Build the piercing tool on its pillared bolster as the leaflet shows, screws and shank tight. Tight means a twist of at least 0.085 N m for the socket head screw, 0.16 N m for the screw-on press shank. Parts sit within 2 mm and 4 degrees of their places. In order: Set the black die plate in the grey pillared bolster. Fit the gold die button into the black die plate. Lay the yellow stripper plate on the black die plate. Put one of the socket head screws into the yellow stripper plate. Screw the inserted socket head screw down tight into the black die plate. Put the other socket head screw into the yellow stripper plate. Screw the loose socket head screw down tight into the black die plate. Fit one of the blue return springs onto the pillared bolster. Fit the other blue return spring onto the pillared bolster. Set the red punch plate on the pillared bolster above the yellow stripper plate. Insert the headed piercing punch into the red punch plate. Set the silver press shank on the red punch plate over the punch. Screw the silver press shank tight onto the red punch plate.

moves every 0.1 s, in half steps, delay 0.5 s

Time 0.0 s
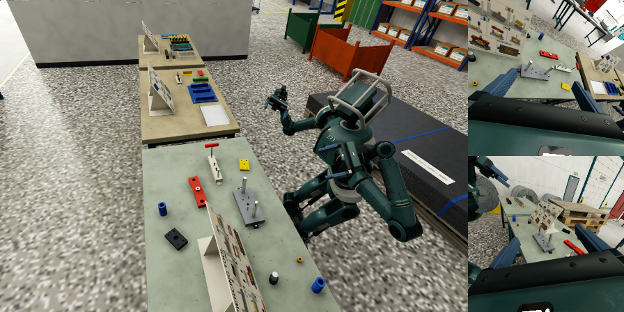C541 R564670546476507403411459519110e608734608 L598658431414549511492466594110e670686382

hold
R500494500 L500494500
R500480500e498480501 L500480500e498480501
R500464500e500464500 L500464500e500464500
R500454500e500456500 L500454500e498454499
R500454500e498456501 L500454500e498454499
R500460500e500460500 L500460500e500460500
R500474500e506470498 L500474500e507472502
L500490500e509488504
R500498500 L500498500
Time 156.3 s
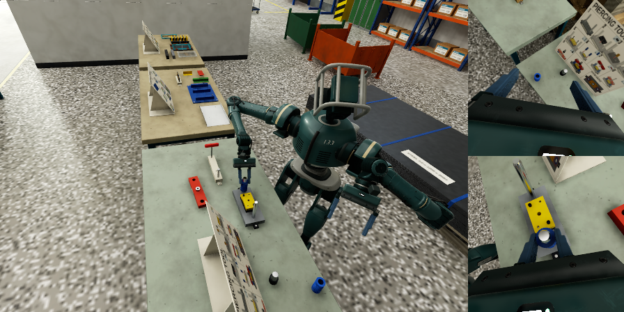C541 R527732467508577437401499486033e509677574 L607671369465575443415500552104e688668385

R500502500e498494499 L498522494500500500460
R500506500500498500517 L496546487500500500460
L496568478502500499460
R500498500 L493584475502500499467
R500470500500502500500 L493590475501502498500
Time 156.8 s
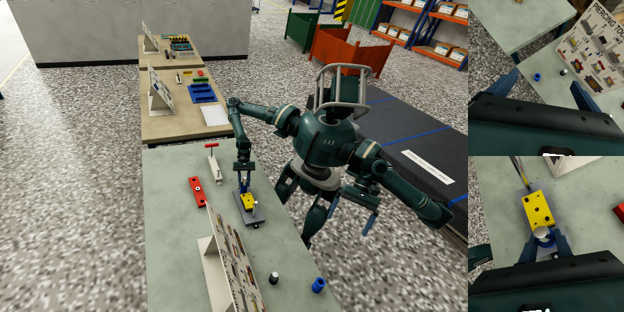C541 R527736467508577437401499487033e508678574 L607671369465575443415500552104e689668385

R498436501500504500500 L493590475
R488410501500512500500 L495590474502500499500
R473398501500522500500 L493590475
R457398504500536500500 L493592475502500499500
R445404505498546501500 L493590475
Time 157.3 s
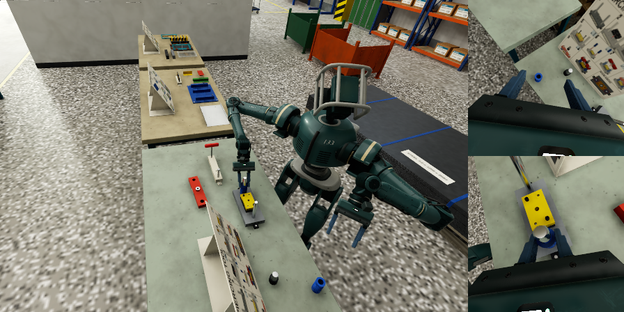C541 R527734467508577437401500486033e508677574 L605690363466576444415500552068e694674387

R437408506498554501500 L493588477502500499500
R434412509498556501500 L494584479e494518500
R436414508498556501500 L496568485e491510498
R434414511499558502500 L498546492500502500500
R436414510499556502500e474476445 L499522498
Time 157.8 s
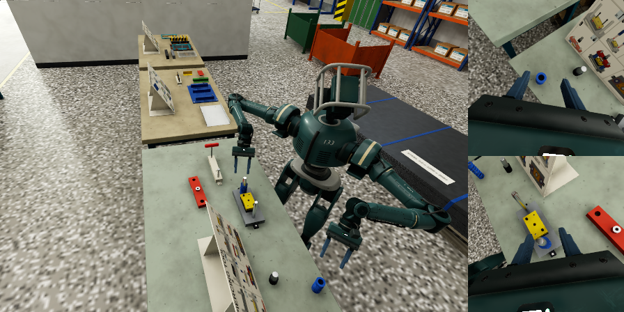C541 R520710468495577436400499508050e510673576 L603713356467577445415500552062e696679388

R441418511498554501500e476472445
R451434510500544500500e481474447 L500500500
R464452506501532502500
R482474503501516502500
hold
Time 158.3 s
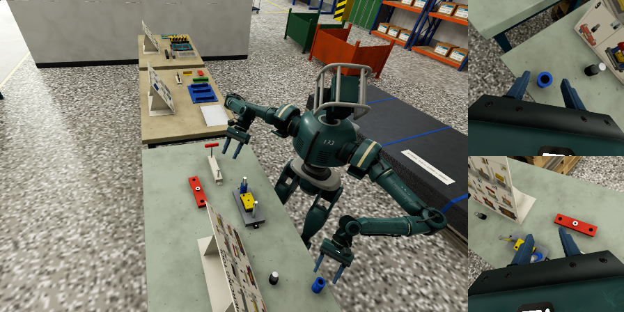C541 R502686470462575447418499558050e505670569 L602731352467577446415501553062e695683388

hold
hold
hold
hold
L493514490
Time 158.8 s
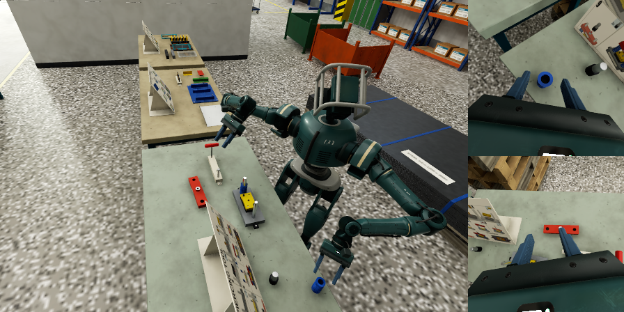C541 R493672472448575460439500579050e501664558 L602731352467577446415501553062e695683388

L486530481501498498500
L488536487
L494532495500500500500
L500530500
L502526499
L500516500
hold
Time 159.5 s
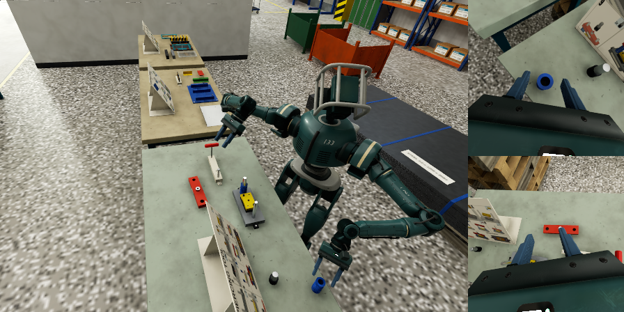C541 R493672472448575460439499579050e501664558 L601734349468578446415501552062e692685388

hold
hold
hold
L500500500500500500460
L500500500500500500460
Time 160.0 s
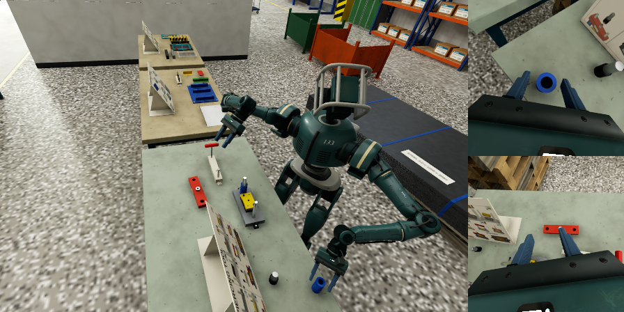C541 R493672472448575460439499579050e501664558 L600742349468578446415501552062e691688387

L500500500500500500460
L500500500500500500460
L500500500500500500460
L500500500500500500466
hold
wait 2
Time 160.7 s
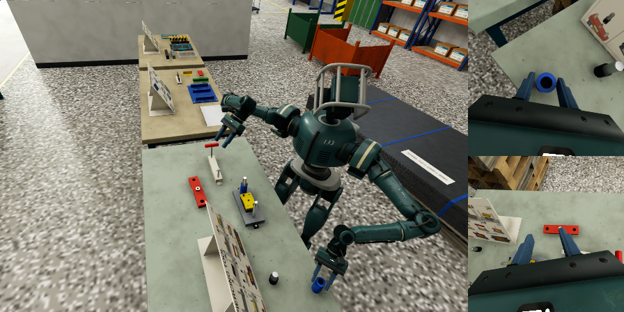C541 R493672472448575460439499579050e501664558 L600742349468578446415501552035e691688387

hold
L494476508500502500500
L483454521500506500500
L463450544500514500500
L443458570500524500500
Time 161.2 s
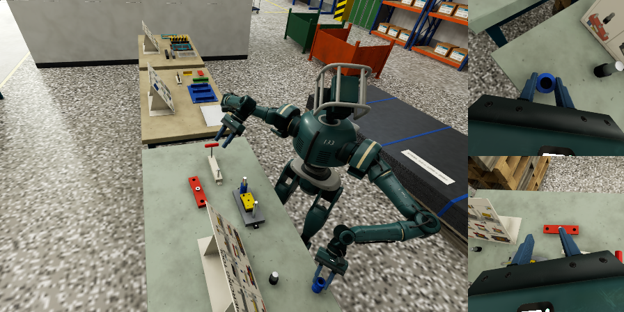C541 R493672472448575460439499579050e501664558 L600742349468578446415501552034e691688387

L436462581500526500500
L434462581500526500500e451502483
L436464581500526500500e443498483
L436462581500526500500
L434462583500526500500
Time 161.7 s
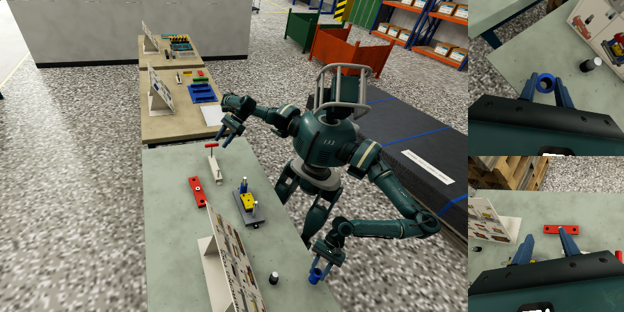C541 R493672472448575460439499579050e501664558 L593732358462578450421501561034e688687386

L436462581500526500500
L436462583501528502500
L436462583501526502500
L436464583500526500500e416488499
L436464581500526500500e416484503
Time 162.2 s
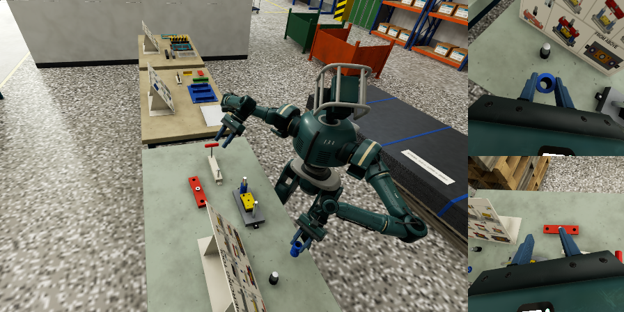C541 R493672472448575460439499579050e501664558 L576723378453578460436501577034e676688382

L436464583500526500500e417482507
L435464585501526502500
L437468585500526500500
L440472580500526500500
L452484564501522502500
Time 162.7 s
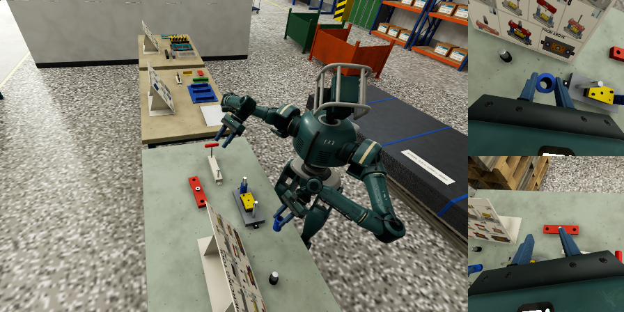C541 R493672472448575460439499579050e501664558 L558713401444578473458501591034e654687380

R500500500 L467496545501514502500
L485500521500508500500
L495500506
hold
hold
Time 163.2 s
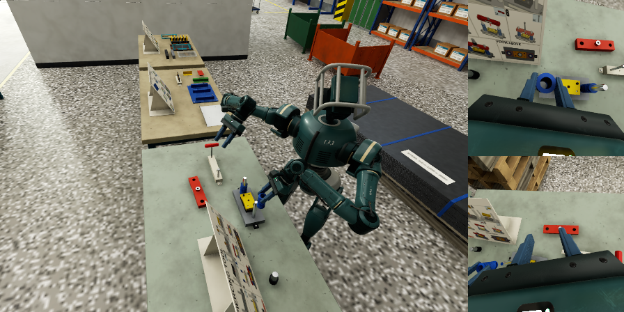C541 R492672472448575460439499579050e501664558 L539705425439579488483501598034e628683386

L500504500501500502500
L498510501
L498514501
L500518500
L501522502
L500526500
